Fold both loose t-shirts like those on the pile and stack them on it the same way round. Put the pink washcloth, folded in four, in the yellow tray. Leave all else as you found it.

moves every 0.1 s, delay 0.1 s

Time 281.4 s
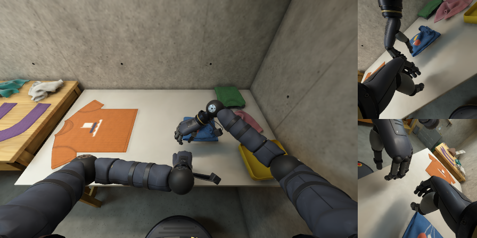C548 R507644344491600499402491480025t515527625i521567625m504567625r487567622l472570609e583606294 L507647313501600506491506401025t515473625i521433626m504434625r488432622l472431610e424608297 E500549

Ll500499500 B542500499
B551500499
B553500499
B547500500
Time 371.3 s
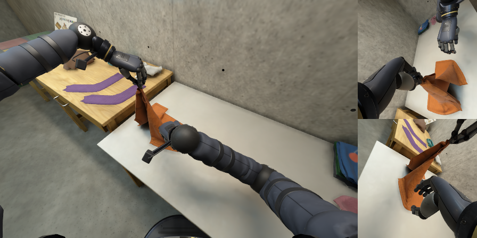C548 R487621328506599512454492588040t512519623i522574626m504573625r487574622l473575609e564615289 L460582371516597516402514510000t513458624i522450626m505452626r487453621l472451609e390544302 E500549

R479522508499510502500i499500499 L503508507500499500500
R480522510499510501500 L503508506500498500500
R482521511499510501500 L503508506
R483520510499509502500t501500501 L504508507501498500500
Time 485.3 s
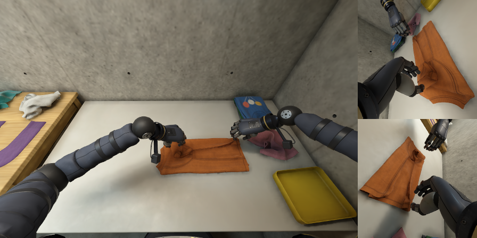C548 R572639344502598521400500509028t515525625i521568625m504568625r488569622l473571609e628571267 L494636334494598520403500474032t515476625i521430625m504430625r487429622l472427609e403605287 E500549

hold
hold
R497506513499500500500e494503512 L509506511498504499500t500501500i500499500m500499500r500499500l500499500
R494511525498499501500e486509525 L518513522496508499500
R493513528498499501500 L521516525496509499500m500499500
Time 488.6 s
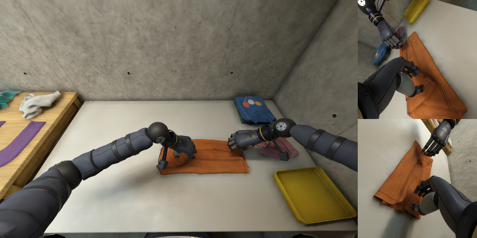C548 R569648333500599513400499507028t515525625i521568625m504568625r488569622l473571609e629573264 L504645327493599511400493497034t515477625i521429625m504429625r487428622l472427609e412607292 E500549

R494498492 L502500531496501502500
R494499492498500501500 L502499535495501502500
R494499491497500501500 L501499535495501502500
L501500523498501501500
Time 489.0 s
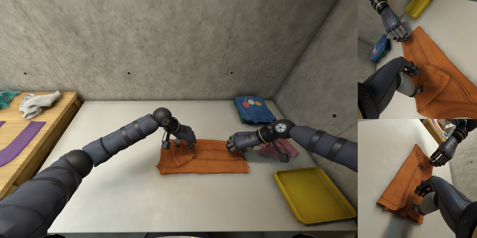C548 R566648330499600509400498508028t515525625i521568625m504568625r488569622l473571609e629572264 L505645341490599504401490500034t515477625i521429625m504429625r487428622l472427609e420602299 E500549

R499500498 L500500508
hold
hold
R497505508499500500500 L494505504499500504500
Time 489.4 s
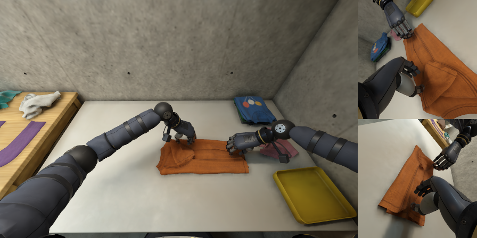C548 R566648329499600509400498507028t515525625i521568625m504568625r488569622l473571609e629572264 L505645343490599504401490500034t515477625i521429625m504429625r487428622l472427609e421602300 E500549

R495511515498500500500 L488511509497500508500
R494512516498499500500 L488513509497500507500
R496510513498500500500 L491512506498500505500
R497509508499500500500 L495510502
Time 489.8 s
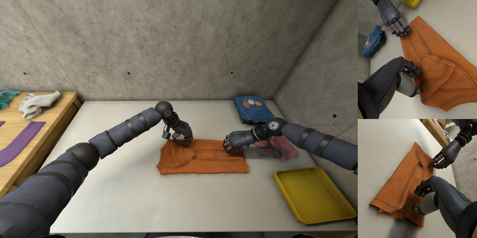C548 R564652335499600505400498507028t515525625i521568625m504568625r488569622l473571609e625577269 L500650346480598500402480501034t515477625i521429625m504429625r487428622l472427609e423600302 E500549

R498508504 L497509500
R499507502 L497509499
R499505502 L497507500
L495504500
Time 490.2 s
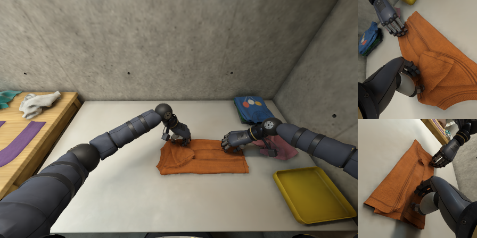C548 R564655337499600505400498507028t515525625i521568625m504568625r488569622l473571609e624579272 L499653346480598500402480501034t515477625i521429625m504429625r487428622l472427609e423601301 E500549

L493501500
L489500500
R500500500 L485500500
L483500499
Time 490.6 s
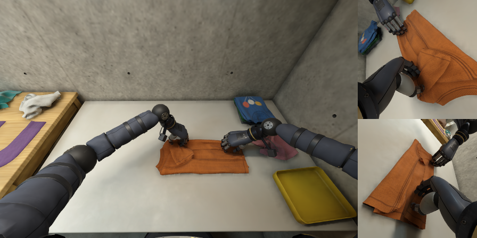C548 R564656337499600505400498507028t515525625i521568625m504568625r488569622l473571609e624579272 L494654347480598500402480501034t515477625i521429625m504429626r487428622l472427609e419601300 E500549

L482500499
L480500499
L479500500
L481500500
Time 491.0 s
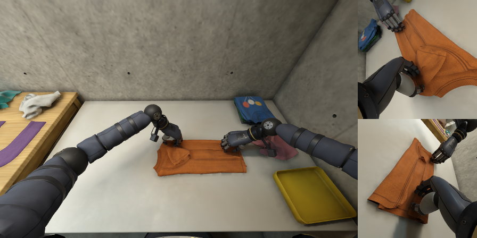C548 R564656337499600505400498507028t515525625i521568625m504568625r488569622l473571609e624579272 L486654346480598500402480501034t515477625i521428625m504429626r487428622l472427609e413601298 E500549

L481500500
L481500500
L480500500
L479501500
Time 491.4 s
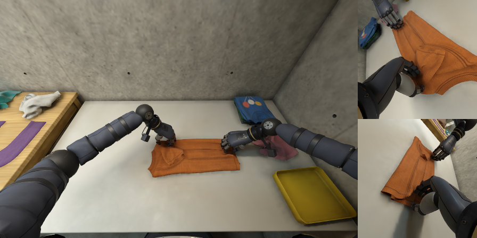C548 R564656337499600505400498507028t515525625i521568625m504568625r488569622l473571609e624579272 L478654346480598500402480501034t515477625i521428625m504429626r487428622l472427609e407600295 E500549

L478501500
L478500500
L478500500
L481501499
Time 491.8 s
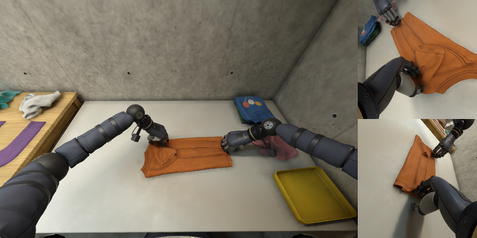C548 R564656337499600505400498507028t515525625i521568625m504568625r488569622l473571609e624579272 L468654347480598500402480501034t515477625i521428625m504429626r487428622l472427609e401599292 E500549

L483501499
L488501500
L492500500500499501500
L496497500500497500500
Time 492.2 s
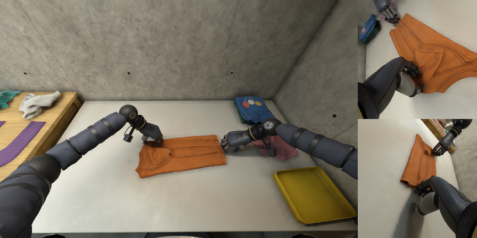C548 R564656337499600505400498507028t515525625i521568625m504568625r488569622l473571609e624579272 L463654346479598500402479500034t515477625i521428625m504429625r487428622l472427609e398599290 E500549

L499492500501495498500
L501486499502492496500
L502481498503489495500
L504477498504486494500
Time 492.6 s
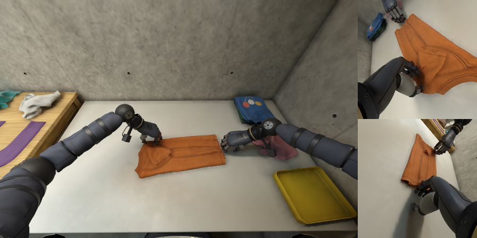C548 R564656337499600505400498507028t515525625i521568625m504568625r488569622l473571609e624579272 L463649346484599501402485488034t515477625i521428625m504429625r487428622l472427609e394598287 E500549

L506477498504486494500e486496490
L504485499503491496500
L501495500501497498500
L500500500
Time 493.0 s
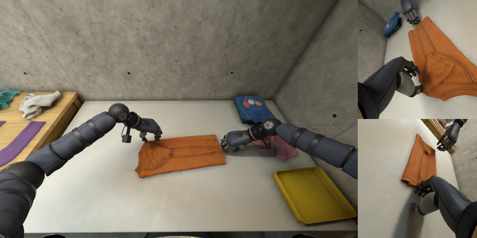C548 R564655337499600505400498507028t515525625i521568625m504568625r488569622l473571609e624579272 L465642346490599503404491474034t515477625i521428625m504429625r487428622l472427609e391597285 E500549

hold
hold
hold
R495495500499498500500t500501500i500499500m500499500r500499500l500499500 L502500496500493499500t500498500m500501500r500504500l500504500
R489492500499496500500 L503500493499486499500t501489498i500505499m500503499
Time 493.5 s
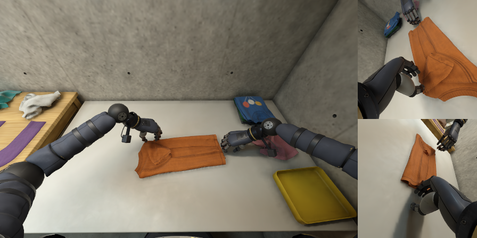C548 R564655337499600505400498507028t515525625i521568625m504568625r488569622l473571609e623579272 L465642346491600503404492473034t515477625i521428625m504429625r487428622l472427609e390597284 E500549

R487491500499494500500 L503501492499484499500t500497500i500503500m500504500l500503500
R487492500499494500500 L503500493500484498500t501491498i500504499m500503499
R487492501499495500500 L503500493500484498500t502482494i500509498m500506498
R488493501499495500500e495497510 L503500493500484499500t500499500i500501500m500501500
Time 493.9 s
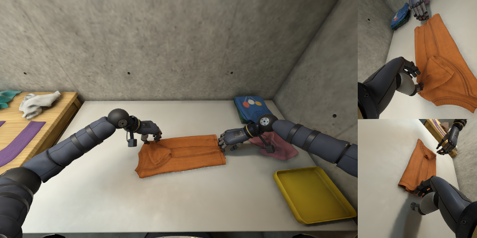C548 R558652337498600504400498499026t515526625i521568625m504567625r488568622l473570609e621579276 L467642342493600500413494451021t516469623i521433624m504433625r487432622l472430609e389599280 E500549

R488494500499495500500 L503501492500484499500t499509502i500498501m500499501
R488495500499495500500 L503501493500485498500
R488496500499495500500 L502501494500485498500
R488497501499495500500 L503501494500485499500
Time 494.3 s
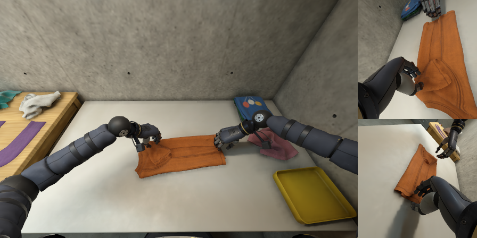C548 R553649337498600502400498491026t515526625i521568625m504567625r488568622l473570609e619579280 L468643339495600498427496432025t515473624i521433625m504433625r487432622l472430609e389602276 E500549

R488497501499495500500 L503501494501486499500
R488498501499495500500 L503501494501486499500
R488498500500495500500 L502501494500486499500
R487498500500495500500 L502501495500486499500
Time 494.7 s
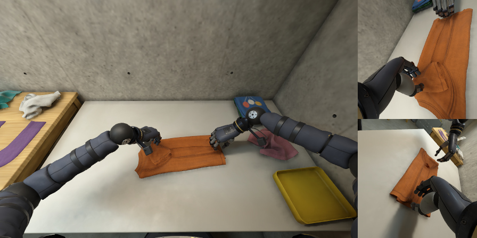C548 R548648337498600500401498484026t515526625i521568625m504567625r488568622l473570609e616580284 L469643337498600498443497418026t515474624i521433625m504433625r487432622l472430609e391607272 E500549

R488498501499496500500 L503502495501486499500
R488499501499496500500 L503502495501487499500
R488500501500496500500 L503502496501487500500
R488500500500495500500 L502502496501487500500
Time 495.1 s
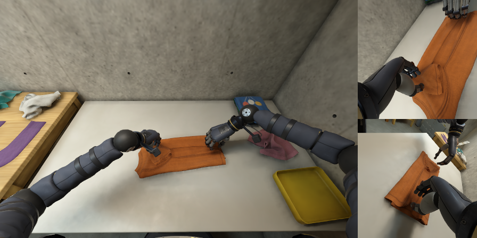C548 R542648338498600500403498477026t515526625i521568625m504567625r488568622l473570609e612581287 L470644335500600499461499408026t515474624i521433625m504433625r487432622l472430609e394611270 E500549

R489500500500495500500 L503502496501487500500
R488500501500496500500 L502503497500487500500
R488502501500496500500 L502505497501488500500
R488506501500496500500 L502509497501488500500
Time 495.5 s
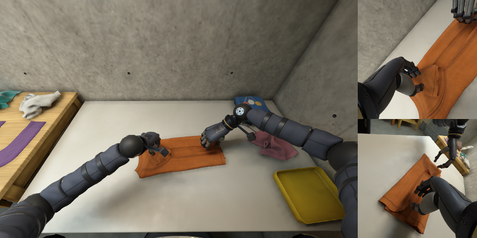C548 R537648338498600500404498471026t515526625i521568625m504567625r488568622l473570609e608583291 L471645333500600500480500402026t515474624i521433625m504433625r487432622l472430609e399616267 E500549

R489510501500496500500 L502513497501488500500
R489514501500496500500 L502516498501489500500
R489517501500497500500e488506508 L502518498500489500500e510508495
R489517501500497500500 L502517499500490500500
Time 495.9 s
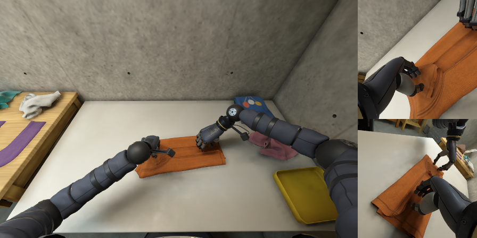C548 R532653339498600499406498465026t515526625i521568625m504567625r488568622l473570609e603586294 L472651332500600502497502400026t515474624i521433625m504433625r487432622l472430609e404620264 E500549

R493510501 L501511500501494501500
hold
R500500499
hold
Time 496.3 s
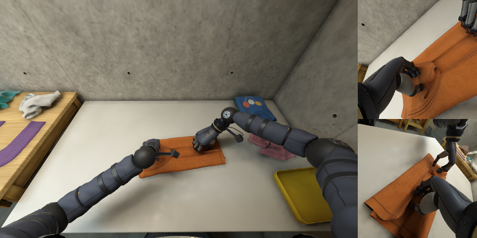C548 R530656339498600499407498463026t515526625i521567625m504567625r488568622l473570609e601587295 L472655332499600502505502400026t515474624i521433625m504433625r487432622l472430609e406621264 E500549

hold
R501500498500502500500 L500500502500502499500
R502500496500504500500 L500500505500504499500
R502500494500506500500 L500499507500506500500
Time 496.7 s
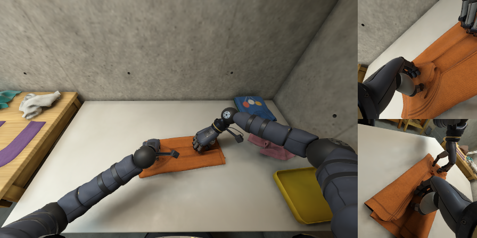C548 R530656338498600499406498465026t515526625i521567625m504567625r488568622l473570609e602587294 L473655333500600502503502400026t515474624i521433625m504433625r487432622l472430609e405621264 E500549

R502500493500507500500t501500500 L501499508500507500500
R502500493500508500500 L502500509500508500500
R502500492500509500500 L502500510500509500500
R502500491500510500500 L502500510500510500500
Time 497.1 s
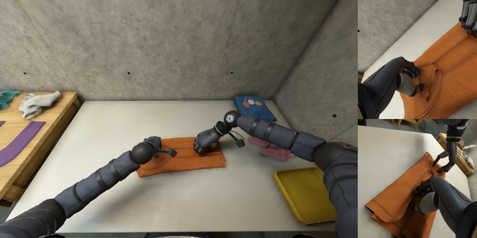C548 R531656335498600499403498475026t515527625i521567625m504567625r488568622l473570609e607586290 L473655336500600502492502400026t515474624i521433625m504433625r487432622l472430609e403618267 E500549

R502500490500510500500 L503500510500510500500
R501500490500511500500 L503500511500511500500
R501500489500511500500 L504499512500511500500
R500500489500512500500 L504500513500512500500
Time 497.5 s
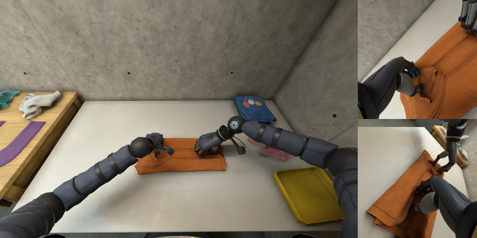C548 R531656331498600500400498491026t515527625i521567625m504567625r488568622l473570609e612585285 L474655341500600502476502403026t515474624i521433625m504433625r487432622l472430609e402616271 E500549

R499501489500512500500 L505500513500512500500
R499500489500513500500 L506500514500513500500
R499500488500513500500 L507500514500513499500
R498500488500514500500e508496492 L508499514500513499500
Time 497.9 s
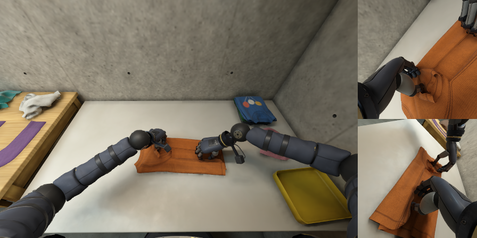C548 R531656327498600500401498510026t515527624i521567625m504567625r488568622l473570609e616584280 L477655347500600501458501409026t515474624i521433625m504433625r487432622l472430609e402612277 E500549

R497501488500514500500 L508499514500514500500
R495500488500514500500 L509500514500514500500
R495500488500514500500 L510500513500514500500
R494500489500515500500 L511499513501515500500
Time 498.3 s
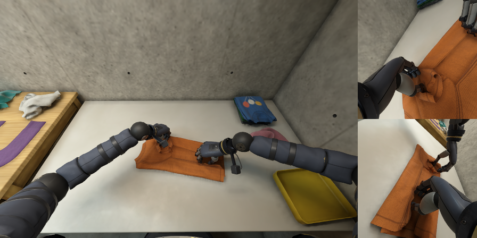C548 R529656321499600501405498530026t515527624i521567625m504567625r488568622l473570609e619584276 L481654353501600501440501420026t515474624i521433625m504433625r487432622l472430609e403608284 E500549

R493501489500515500500 L512500512501515499500
R493500490500515500500 L512500512500514499500
R492500490500515500500t500499500 L512500511500514500500
R491500491500514500500 L513499511500514500500
